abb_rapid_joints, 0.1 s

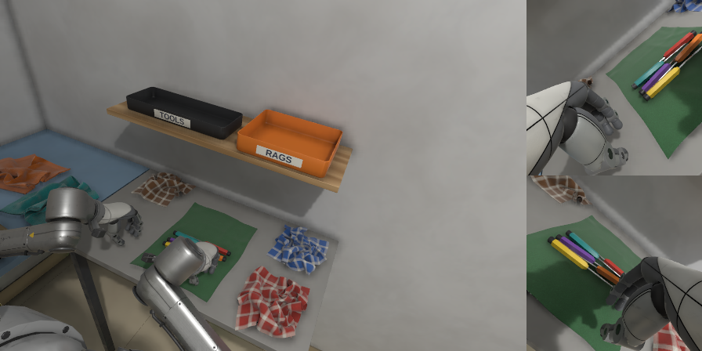R joints 22 27 -57 125 -1 -92 62, 502 -75 44, 3 0 -100, 99 10 3, 28, tips 15 29 134, 25 72 135, 7 73 135, -11 73 131. L joints 14 39 -46 130 4 -82 54, 507 176 54, 7 -1 -100, -99 13 -7, 28, tips 15 -29 134, 25 -73 136, 6 -73 135, -12 -73 132. Torso joints 760. Base. Camera 62 -352 752, 78 25 -57, 38 -91 13
T_ROB_R: MoveAbsJ [21.7,27.2,-56.8,124.5,-1.2,-92.0,61.7], vmax, fine, tool0;
T_ROB_R: g_MoveTo 27.5;
T_ROB_R: Set_thumb [15.0,28.6,134.1];
T_ROB_R: Set_index [24.6,72.0,135.0];
T_ROB_R: Set_middle [6.7,72.7,135.2];
T_ROB_R: Set_ring [-11.2,73.0,131.3];
T_ROB_L: MoveAbsJ [13.5,38.8,-45.8,130.4,4.2,-81.9,54.2], vmax, fine, tool0;
T_ROB_L: g_MoveTo 27.6;
T_ROB_L: Set_thumb [15.0,-29.0,134.1];
T_ROB_L: Set_index [24.8,-72.8,135.6];
T_ROB_L: Set_middle [6.3,-73.0,135.1];
T_ROB_L: Set_ring [-11.6,-72.9,131.6];
Set_torso [760.4];
Set_base [0.0,0.0,0.0];

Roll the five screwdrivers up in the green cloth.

T_ROB_R: MoveAbsJ [19.6,30.0,-56.4,127.1,-0.5,-91.1,61.8], vmax, fine, tool0;
T_ROB_R: Set_thumb [15.1,28.6,133.4];
T_ROB_R: Set_index [24.6,72.0,134.9];
T_ROB_R: Set_middle [6.7,72.0,135.1];
T_ROB_R: Set_ring [-11.1,73.1,131.2];
T_ROB_L: MoveAbsJ [15.0,34.0,-49.9,129.3,0.8,-86.7,56.3], vmax, fine, tool0;
T_ROB_L: g_MoveTo 27.8;
T_ROB_L: Set_thumb [14.6,-29.3,133.9];
T_ROB_L: Set_middle [6.2,-73.1,135.1];
T_ROB_L: Set_ring [-11.6,-72.8,131.5];
Set_torso [761.4];
